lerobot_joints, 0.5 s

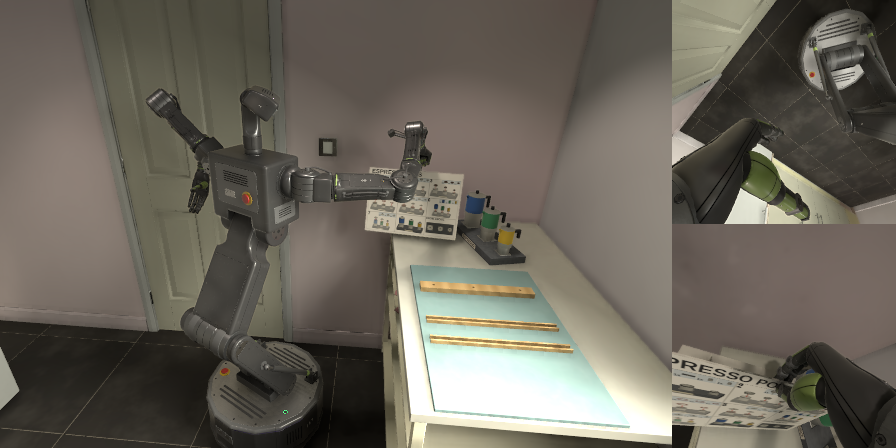R joints 87 56 -59 81 72 -82 17, 586 -366 294, 1 0 -100, 100 7 1, 0, tips 14 46 123, 25 56 125, 7 62 123, -10 42 57, -22 41 52. L joints 16 134 -61 138 116 -70 31, 25 379 161, -88 -37 -29, -21 -25 94, 96, tips 15 12 123, 21 -106 124, 4 -106 125, -13 -107 122, -28 -104 102. Torso joints 456. Base. Camera -913 -990 785, 75 51 -42, 57 -82 2
{"right_j1.pos": 87.0, "right_j2.pos": 55.6, "right_j3.pos": -58.7, "right_j4.pos": 80.9, "right_j5.pos": 71.5, "right_j6.pos": -82.3, "right_j7.pos": 17.2, "right_grip.pos": 0, "right_thumb_x.pos": 14.3, "right_thumb_y.pos": 45.9, "right_thumb_z.pos": 122.7, "right_index_x.pos": 24.5, "right_index_y.pos": 55.6, "right_index_z.pos": 125.1, "right_middle_x.pos": 6.8, "right_middle_y.pos": 62.1, "right_middle_z.pos": 123.4, "right_ring_x.pos": -10.0, "right_ring_y.pos": 41.5, "right_ring_z.pos": 56.7, "right_little_x.pos": -21.6, "right_little_y.pos": 41.2, "right_little_z.pos": 51.7, "left_j1.pos": 15.7, "left_j2.pos": 133.9, "left_j3.pos": -60.6, "left_j4.pos": 138.4, "left_j5.pos": 115.9, "left_j6.pos": -69.8, "left_j7.pos": 30.8, "left_grip.pos": 100, "left_thumb_x.pos": 15.0, "left_thumb_y.pos": 12.0, "left_thumb_z.pos": 123.1, "left_index_x.pos": 21.1, "left_index_y.pos": -105.7, "left_index_z.pos": 124.2, "left_middle_x.pos": 4.0, "left_middle_y.pos": -106.2, "left_middle_z.pos": 125.3, "left_ring_x.pos": -12.5, "left_ring_y.pos": -106.9, "left_ring_z.pos": 121.5, "left_little_x.pos": -28.1, "left_little_y.pos": -104.4, "left_little_z.pos": 102.2, "t1.pos": 455.9, "forward.pos": 0.0, "left.pos": 0.0, "turn_left.pos": 0.0}

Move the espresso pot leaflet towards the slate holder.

{"right_j1.pos": 86.6, "right_j2.pos": 60.5, "right_j3.pos": -59.3, "right_j4.pos": 89.3, "right_j5.pos": 64.2, "right_j6.pos": -87.7, "right_j7.pos": 35.8, "right_grip.pos": 0, "right_thumb_x.pos": 17.8, "right_thumb_y.pos": 63.1, "right_thumb_z.pos": 114.6, "right_index_x.pos": 21.7, "right_index_y.pos": 45.2, "right_index_z.pos": 121.1, "right_middle_x.pos": 6.3, "right_middle_y.pos": 55.9, "right_middle_z.pos": 120.8, "right_ring_x.pos": -10.3, "right_ring_y.pos": 42.8, "right_ring_z.pos": 55.9, "right_little_x.pos": -21.3, "right_little_y.pos": 41.5, "right_little_z.pos": 51.3, "left_j1.pos": 15.7, "left_j2.pos": 133.9, "left_j3.pos": -60.6, "left_j4.pos": 138.4, "left_j5.pos": 115.9, "left_j6.pos": -69.7, "left_j7.pos": 30.9, "left_grip.pos": 100, "left_thumb_x.pos": 15.0, "left_thumb_y.pos": 12.0, "left_thumb_z.pos": 123.1, "left_index_x.pos": 21.1, "left_index_y.pos": -105.7, "left_index_z.pos": 124.2, "left_middle_x.pos": 4.0, "left_middle_y.pos": -106.2, "left_middle_z.pos": 125.3, "left_ring_x.pos": -12.5, "left_ring_y.pos": -106.9, "left_ring_z.pos": 121.5, "left_little_x.pos": -28.1, "left_little_y.pos": -104.4, "left_little_z.pos": 102.2, "t1.pos": 456.2, "forward.pos": 0.1, "left.pos": -0.1, "turn_left.pos": 0.0}
